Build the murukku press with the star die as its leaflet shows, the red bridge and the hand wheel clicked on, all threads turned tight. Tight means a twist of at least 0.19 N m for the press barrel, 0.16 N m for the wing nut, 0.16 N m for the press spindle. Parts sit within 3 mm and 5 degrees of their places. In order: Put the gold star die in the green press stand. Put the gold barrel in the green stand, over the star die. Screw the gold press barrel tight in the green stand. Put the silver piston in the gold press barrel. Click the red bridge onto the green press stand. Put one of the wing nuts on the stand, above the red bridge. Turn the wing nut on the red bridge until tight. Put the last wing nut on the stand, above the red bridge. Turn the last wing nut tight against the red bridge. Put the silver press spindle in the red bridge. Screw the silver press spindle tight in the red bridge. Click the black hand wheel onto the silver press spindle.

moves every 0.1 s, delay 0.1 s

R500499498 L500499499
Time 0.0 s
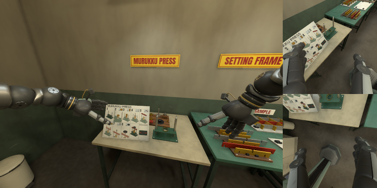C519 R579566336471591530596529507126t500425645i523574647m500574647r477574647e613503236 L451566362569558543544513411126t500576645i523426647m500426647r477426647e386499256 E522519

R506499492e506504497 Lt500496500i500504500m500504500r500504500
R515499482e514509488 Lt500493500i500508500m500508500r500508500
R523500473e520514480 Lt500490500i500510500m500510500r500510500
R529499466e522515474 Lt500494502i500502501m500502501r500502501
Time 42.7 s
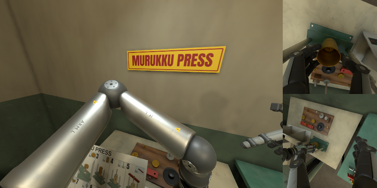C519 R601566310471591530596529507126t500425645i523574647m500574647r477574647e627515214 L535627295500600500405500530052t500532644i523469646m500462647r477473646e474525327 E522519

L499499500501558500500
L499499500501558500500e502488493
L499499500500559500500
L499499500500559500500e502488492
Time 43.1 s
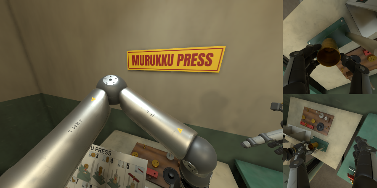C519 R601566310471591530596529507126t500425645i523574647m500574647r477574647e626515214 L535627295500600500461500592052t500532644i523470646m500463647r477473646e475520324 E522519

L499499500501559499500
L499499500501559499500
L498499500501559500500e503488490
L498499500501559499500
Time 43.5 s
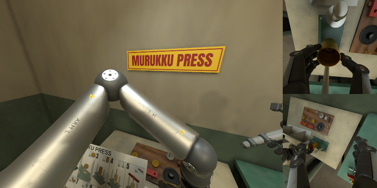C519 R601566310471591530596529507126t500425645i523574647m500574647r477574647e626515214 L536627295500600499546500589052t500532644i523470646m500463647r477473646e476516321 E522519

L498499500501558499500
L498499501501559499500e503488489
L498499501501558499500
L498499501501559499500
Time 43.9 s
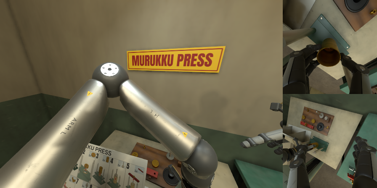C519 R601566310471591530596529507126t500425645i523574647m500574647r477574647e626515214 L536627294500600499598500522052t500532644i523470646m500463646r477473646e477511316 E522519

L498499501501559499500e503489488
L499499501501559499500
L499499501501559499500
L499499502500559498500e502489488
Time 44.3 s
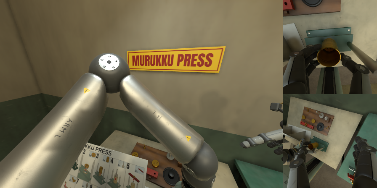C519 R601566310471591530596529507126t500425645i523574647m500574647r477574647e627515214 L536627294499600500579501438052t500532644i523470646m500463646r477473646e479506311 E522519

L499499502500558498500
L499499501500558499500
L500499501500559499500t500477494i500511498m500517497r500508498
L500499501500559499500t500492499i500504500m500506500r500503500e503492486
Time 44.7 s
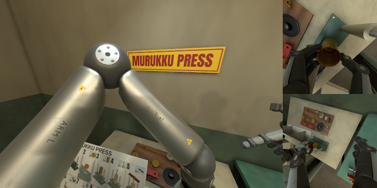C519 R601566310471591530596529507126t500425645i523574647m500574647r477574647e627515214 L535627294499600500503500400052t500533644i523470646m500463646r477473646e480502306 E522519

L500499501500555499500t500501500i500499500m500499500r500499500
L500499500500534499500
L500499499500513499500i500499500m500499500r500499500
Lt500500499i500499500m500499500r500499500
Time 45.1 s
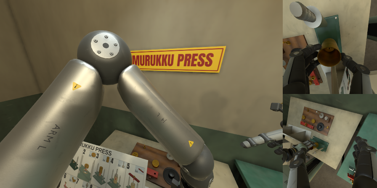C519 R601566310471591530596529507126t500425645i523574647m500574647r477574647e627515214 L535627294500600500436500423056t500536645i523469646m500462647r477472646e481498301 E522519

L499499499500500500500t500501500i500497500m500497500r500497500
Lt500506500i500492500m500494500r500490500
Lt500508500i500491500m500494500r500487500
L499500500t500506500m500497500r500491500
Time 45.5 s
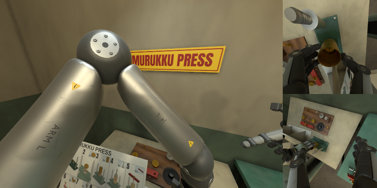C519 R601566310471591530596529507126t500425645i523574647m500574647r477574647e627515214 L535627294500600500434500424060t500538644i523466646m500459647r477468646e481498300 E522519

Lt500503500
L499500499500496500500i500498501m500501500
L499499499500478500500m500502500
L499499499500458500500m500503500e498506510
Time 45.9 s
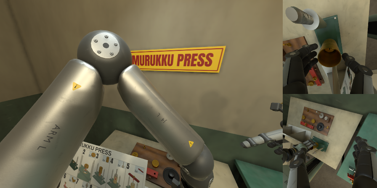C519 R601566310471591530596529507126t500425645i523574647m500574647r477574647e627515214 L535627294500600500436500423069t500543644i523459646m500456647r477459646e481498300 E522519

L500499500500447500500
L500499500499445500500
L500499500499445500500e497509513
L500500500500446500500
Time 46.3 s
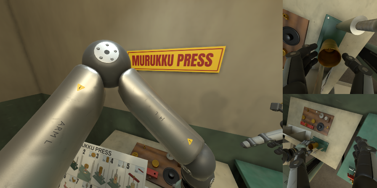C519 R601566310471591530596529507126t500425645i523574647m500574647r477574647e627515214 L535627294500600500502500400066t500543644i523459647m500459647r477459646e479502306 E522519

L500500500500446500500
L500499499500446500500
L499499500500446501500e499509510
L499499500500447500500
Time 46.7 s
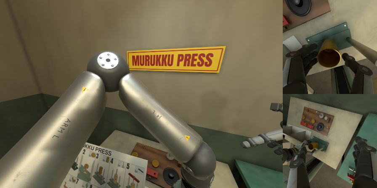C519 R601566310471591530596529507126t500425645i523574647m500574647r477574647e627515214 L536627294500600500574500432066t500543644i523459647m500459647r477459646e478506311 E522519

L499499501500446500500
L500500501499446500500e499510510
L499500500499446500500
L498499500500445500500t500498501i500502500m500502500r500502501
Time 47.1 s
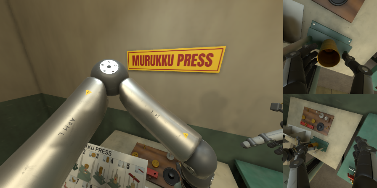C519 R601566310471591530596529507126t500425645i523574647m500574647r477574647e627515214 L536627295500600500600500506066t500543645i523459647m500459647r477459646e477510316 E522519

L497499500500446501500t500494501i500505500m500505500r500505501
L498500500499446501500t500491500i500508500m500509500r500509500e499510508
L498500501499446500500t500495500i500505500m500501500r500505500
L499499501500450500500t500495500i500505500m500499500r500505500
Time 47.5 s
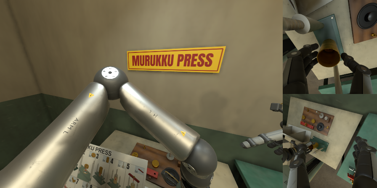C519 R601566310471591530596529507126t500425645i523574647m500574647r477574647e627515214 L536627295500600500564500576059t500538645i523463647m500462647r477464647e476515320 E522519

L499499500500468500500t500498500i500501500m500501500r500501500
L499499500500488500500t500493498i500504499m500505499r500503499
Lt500483495i500509498m500512498r500508498
Lt500473491i500514497m500517497r500514497
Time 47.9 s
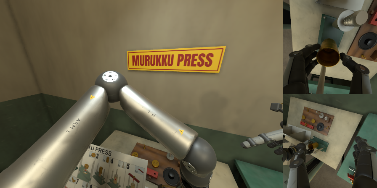C519 R601566310471591530596529507126t500425645i523574647m500574647r477574647e627515214 L535627295500600500521500598056t500534645i523467647m500460647r477467646e475518322 E522519

L499499499500504500500t500473491i500514497m500519497r500514497
L499499499501522500500t500472491i500515497m500521497r500516497
L500499499501541500500e503490492
L500499499500549499500
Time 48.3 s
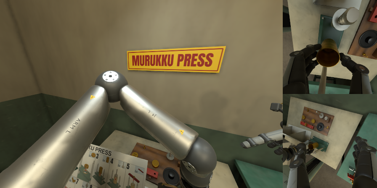C519 R601566310471591530596529507126t500425645i523574647m500574647r477574647e627515214 L536627295500600500534500594052t500531644i523469646m500461646r477470646e476517321 E522519

L499499499500552499500t500472490
L499499499501552499500e503489490
L499499499501551499500
L498499499501551499500
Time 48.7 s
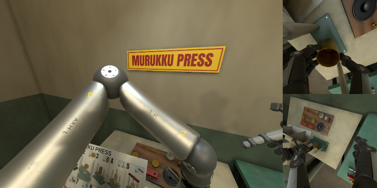C519 R601566310471591530596529507126t500425645i523574647m500574647r477574647e627515214 L536627295500600499589500545052t500532644i523470646m500461647r477470646e477512318 E522519

L498499499501549499500e503490490
L498499500501540499500
L498499500501528499500
L498499500501523499500
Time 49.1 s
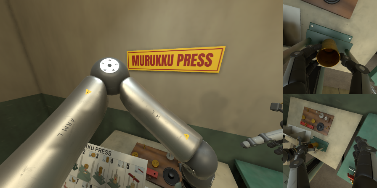C519 R601566310471591530596529507126t500425645i523574647m500574647r477574647e626515214 L536627294500600500598500478052t500532644i523470646m500462647r477470646e478508314 E522519

L498499500500522499500
L498499501500522499500
L498499501500521499500
L499499500500497500500
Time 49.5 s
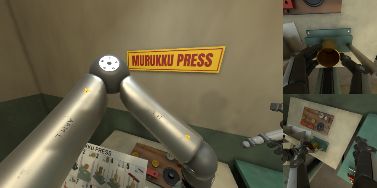C519 R601566310471591530596529507126t500425645i523574647m500574647r477574647e626515214 L536627294500600500585500447052t500532644i523470646m500462647r477471646e478507312 E522519

hold
hold
hold
hold
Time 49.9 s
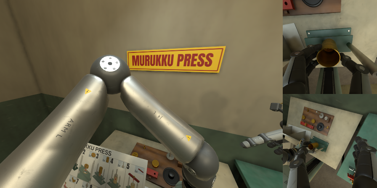C519 R601566310471591530596529507126t500425645i523574647m500574647r477574647e627515214 L536627294499600500586501449052t500532644i523471646m500462647r477470646e479507312 E522519

Lt500476493i500510498m500516498r500512498
Lt500491498i500504499m500506499r500505499
Lt500501500i500499500m500499500r500499500
hold
Li500499500m500499500
Lt500500499i500499500r500499500
